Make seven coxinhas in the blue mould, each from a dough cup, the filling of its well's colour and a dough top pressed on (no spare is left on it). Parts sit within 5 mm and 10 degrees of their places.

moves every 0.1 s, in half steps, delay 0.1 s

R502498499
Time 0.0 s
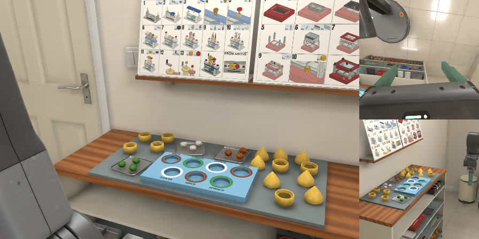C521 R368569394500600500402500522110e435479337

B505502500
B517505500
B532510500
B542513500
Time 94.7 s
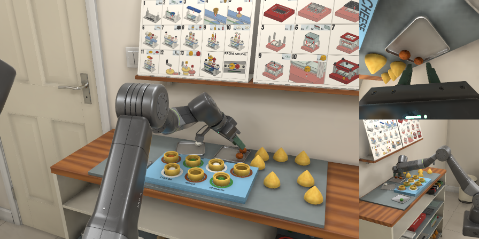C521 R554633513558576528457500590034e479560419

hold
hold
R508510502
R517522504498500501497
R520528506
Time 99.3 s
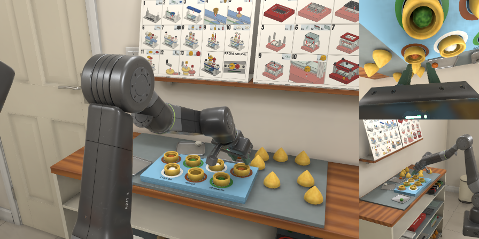C521 R548628474539578549423499563034e474538385

R499502565496536505500
R498506568496536505500
R498506568496536505500
R500508559497536507500
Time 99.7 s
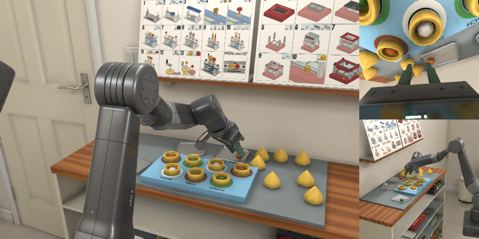C521 R548628488547581534443499582034e475545399

R502510548497536507500
R505512535498530504500
R505512523497520502500
R504506510498510501500
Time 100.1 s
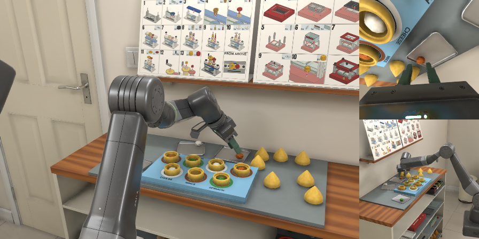C521 R549631501551585517469500595034e477555414

hold
hold
hold
hold
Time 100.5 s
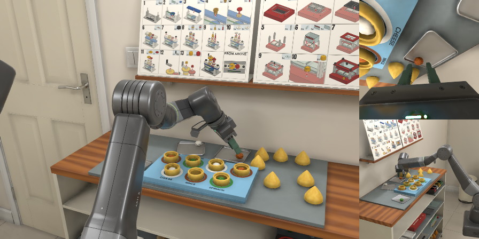C521 R549632503551585514473500596034e478557417

R507510500
R515524502502500499497
R518530503
R515524502
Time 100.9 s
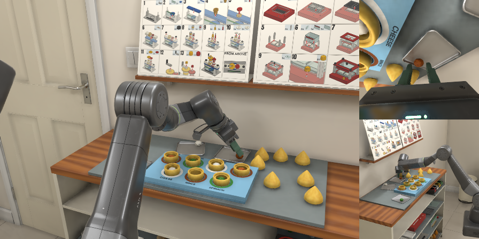C521 R551635503551585514473500596034e479559418

R507514500
R500502500501500502497
hold
R499498498500500500497
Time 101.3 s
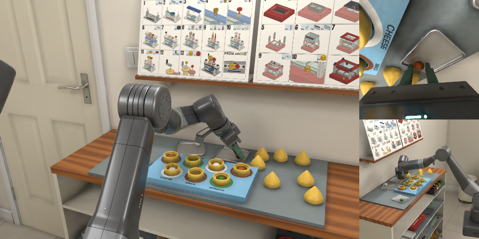C521 R553639504550585514473499596029e480560419

hold
R499498498
hold
R499498498500500500497
R499498498500500500496
hold
hold
hold
R499498498500500500496
R499498498500500500509
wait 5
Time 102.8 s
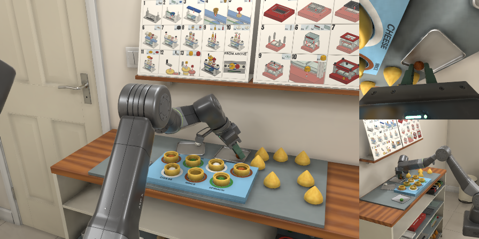C521 R553639503551585514473500596025e481560419

R488482493502494499500
R474466486502488499500
R457454473500484500500
R444456460500480500500
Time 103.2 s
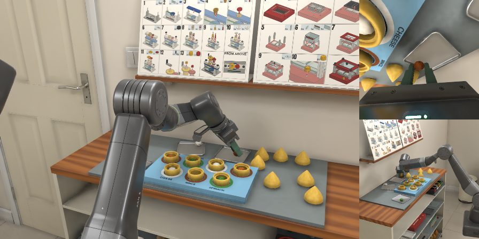C521 R549634502550585518468499595025e479557416

R435464446500478500500
R431476437500478500500
R432484434500478500500
R433488431498476501500
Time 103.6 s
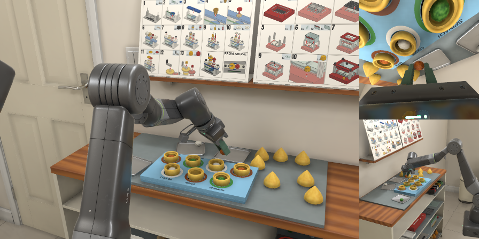C521 R535627490547584526452499588025e471545401

R433490431498476501500
R433490431500478500500
R434492433500478500500
R440496439500478500500
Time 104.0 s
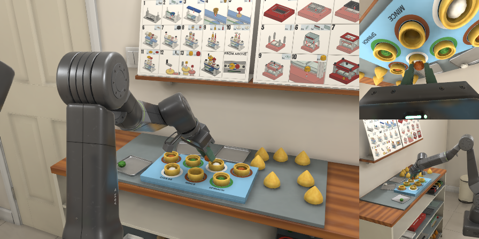C521 R521625475542584534438500578025e464536383

R456504452498482501500
R468510468498488501500
R483508485500494500500
hold
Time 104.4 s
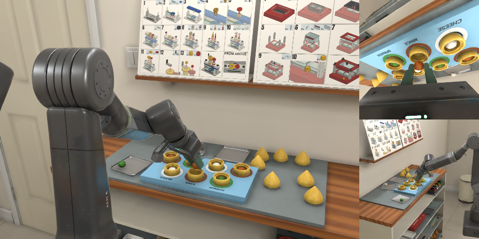C521 R511627466537585538429500570025e459532370

hold
hold
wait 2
R502498499
hold
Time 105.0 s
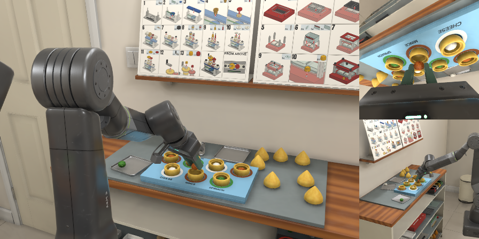C521 R511627466537584538429500570025e459532370

hold
R500500500
hold
hold
R500510500498500501500
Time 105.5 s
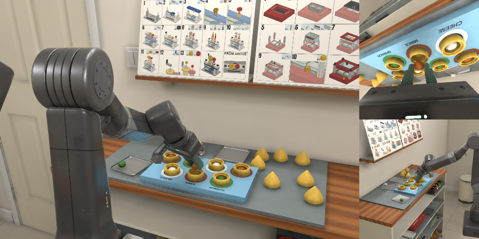C521 R512627466537584538429500570025e459532370

R498518501498500501510
R498514501500500500509
hold
R499500498
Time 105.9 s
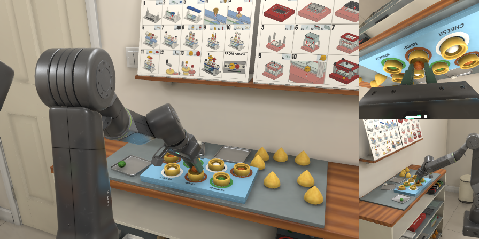C521 R512629467537585538429500570025e460533372

hold
hold
hold
hold
R517490496495496503500
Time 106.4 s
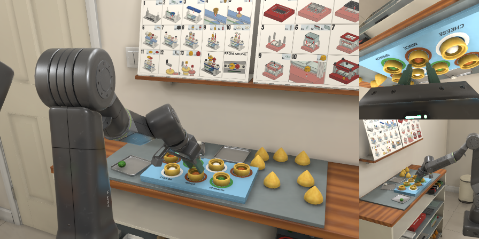C521 R511630467537585538429500570034e460533372

R536484494491494508526
R558486491486490511500
R578492488481486512500
R590494488480484513500
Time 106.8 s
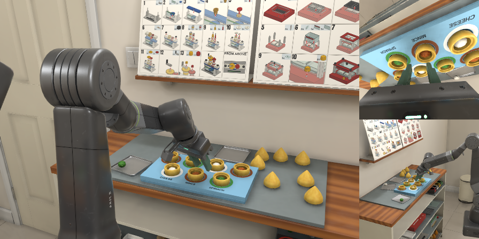C521 R519627465531589534425501567046e462533373

R593496486480484513500
R593498486480486513500
R593498486480486513500
R593498486480486513500
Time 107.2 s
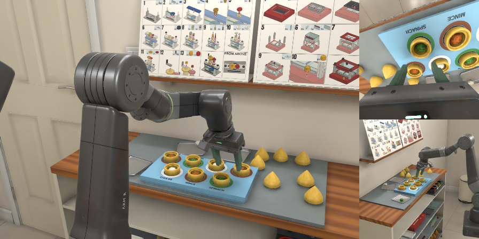C521 R536627463520595524419502558060e474537383

R593498486480486513500
R589500486480484513500
R580504487480486513500
R560510490483490511500
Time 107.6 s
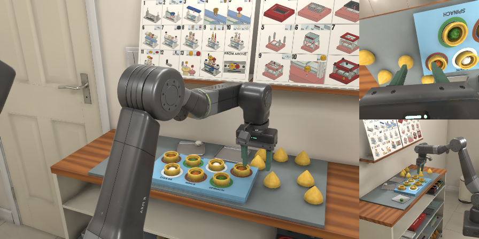C521 R557626460507599511413501549060e489546394

R541514493488492508500
R518508495
hold
hold
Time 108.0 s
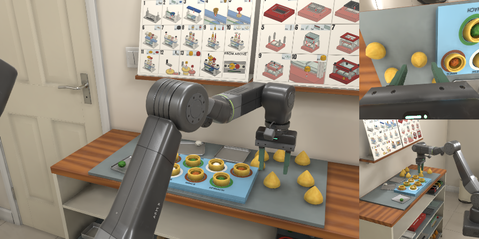C521 R570629458499600500409499542060e499554401

hold
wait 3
R496498498
hold
hold
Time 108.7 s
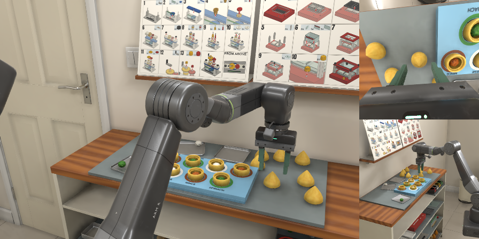C521 R569629458499600500409499542060e499554400

R497498499
hold
R497510499
R498532497
R498548497500498500497
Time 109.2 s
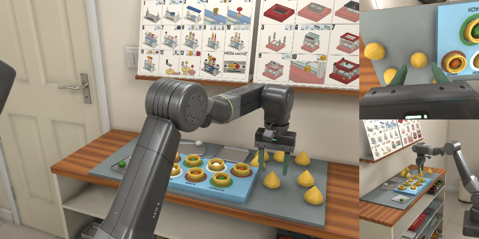C521 R569631458499600500409499542060e499554401

R498550497
R496538498
R497516499
R497500499499500498497
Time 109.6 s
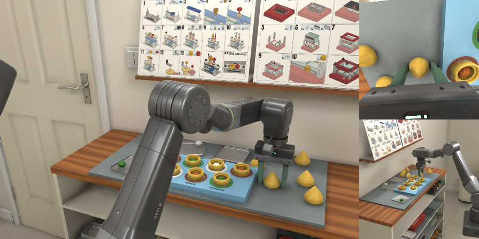C521 R569641458499600500409499541057e500556402

hold
R499498498502500499497
R499498498
R497498499500500500497
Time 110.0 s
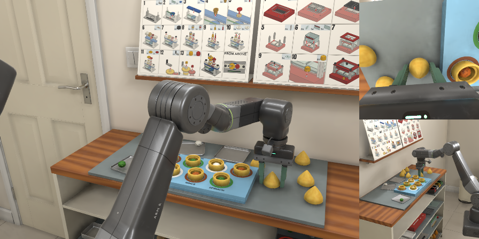C521 R569641458500600500409500541051e500556402

R497498499
R497498499500500500497
hold
R499498498500500500497
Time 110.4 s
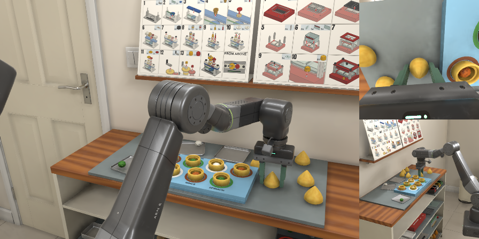C521 R569641458500600500409500541048e500556402

hold
R499498498500500500497
hold
R497498499500500500497
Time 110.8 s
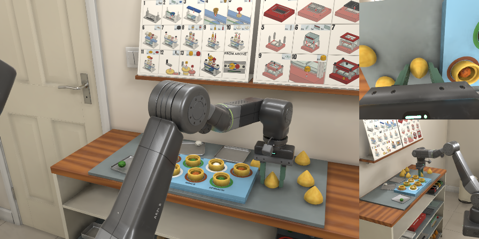C521 R569641458500600500409500541045e500556402

R497484499
R494462499
R481440500
R457426504502500499497
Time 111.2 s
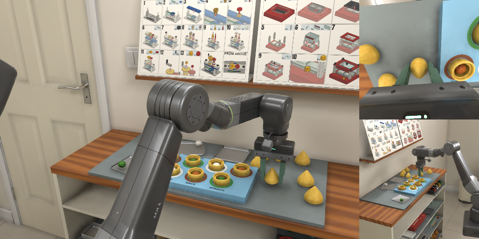C521 R568636458499600499409500541043e500555401

R432436508502500499496
R407460510500502500508
R394484513
R392494512500500500508
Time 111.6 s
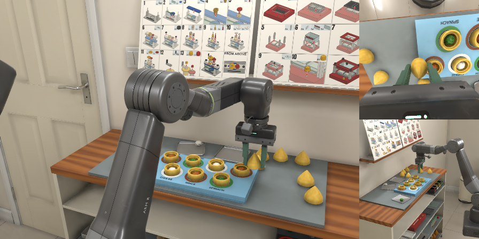C521 R555625460500600500409500541040e490548397

R392498512
R389500511
R392500512500500500508
R396502512
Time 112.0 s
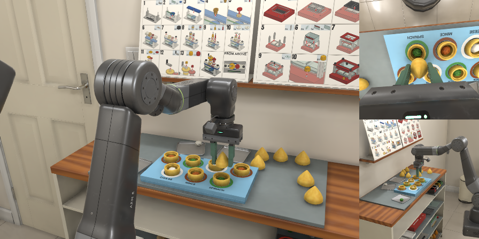C521 R528625463501600500409501541041e477541392

R412506511
R435512506
R462510503
R484504501
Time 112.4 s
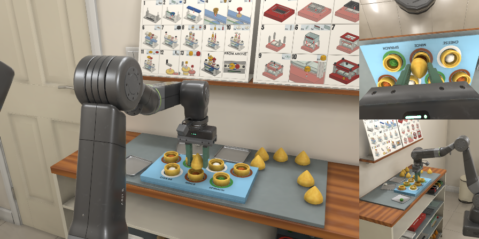C521 R511627466501600500409501541040e469539389

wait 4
R501498497
hold
hold
hold
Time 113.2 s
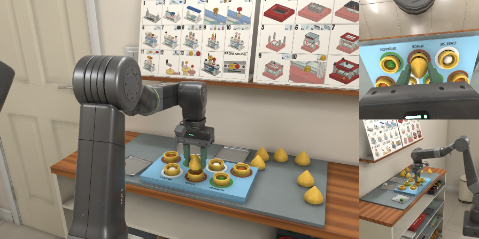C521 R511627466500600500409500541040e468539389

R500514496
R500526496501500502519
R499520498
hold
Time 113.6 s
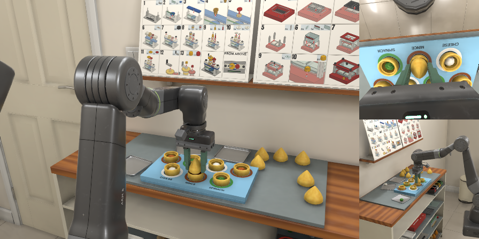C521 R511631465500600500409500542040e469539390

hold
hold
hold
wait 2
R499476498
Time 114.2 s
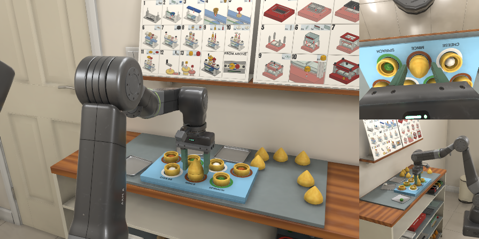C521 R511631466500600500409500541059e469539390

R501450497
R512426492
R527416487
R555436479
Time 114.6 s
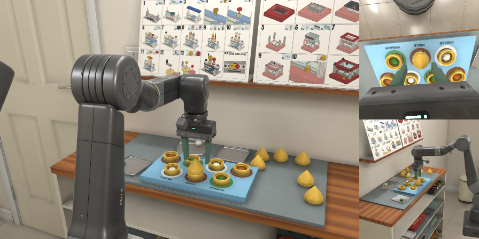C521 R513619465500600501409500541059e468538387

R582466469
R596496465
R598512464
R598518464
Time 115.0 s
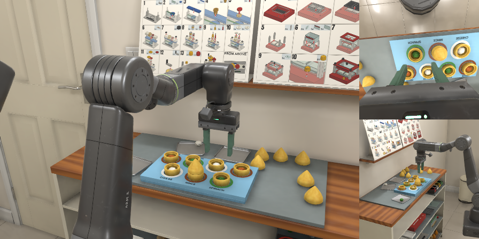C521 R530614458499600500409499541059e474538386

R600518463499500498500
R600518463
R598518464
R598518464
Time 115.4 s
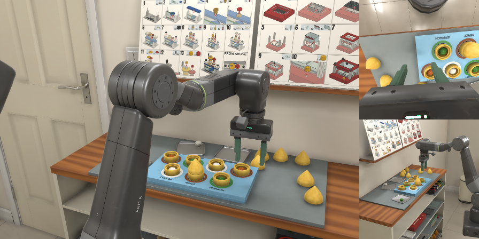C521 R553618451499600500409499541059e484542389

R598518464
R596518465
R596518465
R593518464
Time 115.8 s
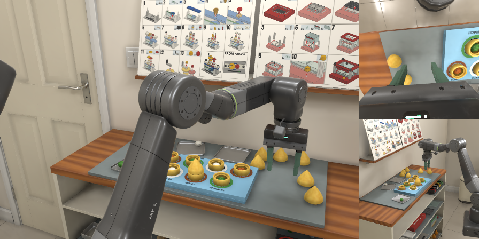C521 R574622443499600500409499541059e497548391

R586520467
R565522475
R541524483
R518514491499500498500
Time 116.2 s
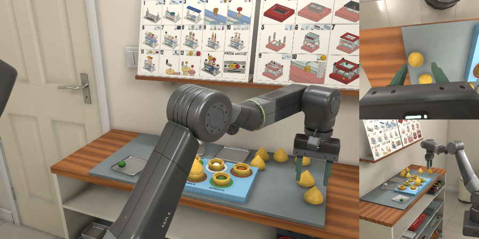C521 R590627437499600500409499541059e510556393

hold
hold
hold
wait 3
R497496499
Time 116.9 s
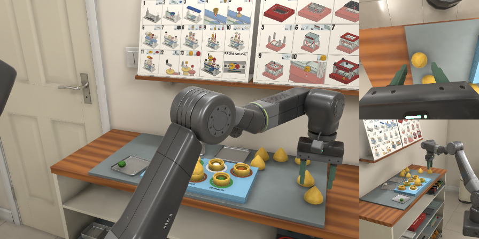C521 R593629436500600499409500541059e512558393

hold
R497498499
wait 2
R497522499
R497546499500500500497
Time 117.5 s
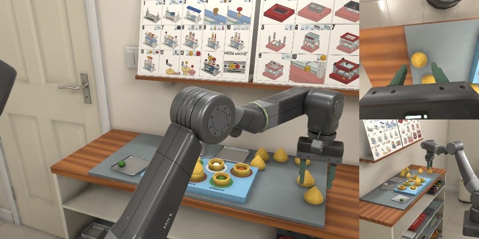C521 R593629437500600499409500541059e512558393

R498556497
R498548497502500499500
R498528497502500499497
R497508499
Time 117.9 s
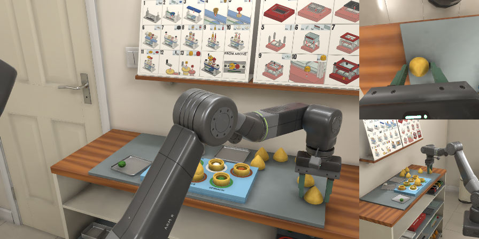C521 R593640436500600500409500541056e513559394

hold
R497498499500500500497
hold
R499498498500500500497
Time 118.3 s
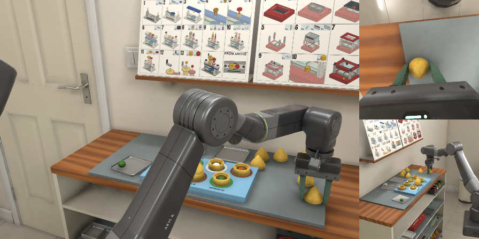C521 R593641436500600500409500541051e513559394

hold
hold
R497498499500500500497
hold
hold
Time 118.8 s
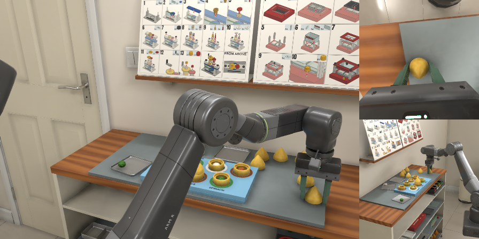C521 R593641436500600500409500541047e513559395

R499496498502500499497
hold
hold
R483482504
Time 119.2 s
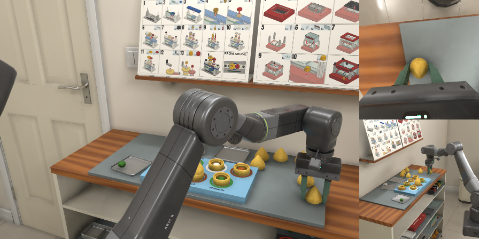C521 R593641436500600500409500541044e513559394

R463468509500500500497
R436464519500500500496
R415468526500500500508
R401472530
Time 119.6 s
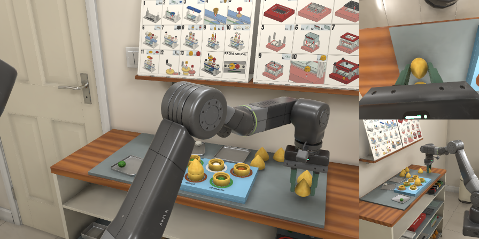C521 R585636439500600500409500542042e507555393

R397476532498500501508
R397480532
R397480532
R397478532
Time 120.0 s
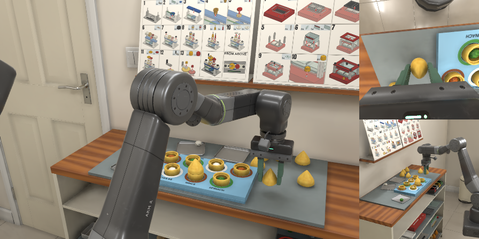C521 R561631447500600499409500542041e493547392

R397480532
R401482530
R406486527
R426494521
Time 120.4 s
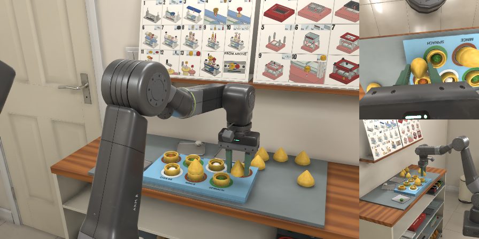C521 R539627454500600499409500542041e481541389

R448502514
R474504507
R491502501
hold
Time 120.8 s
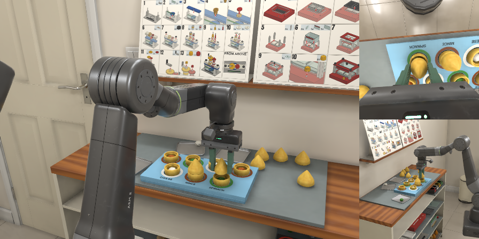C521 R530627457500600499409500542041e475540388

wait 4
R501498497
hold
hold
hold
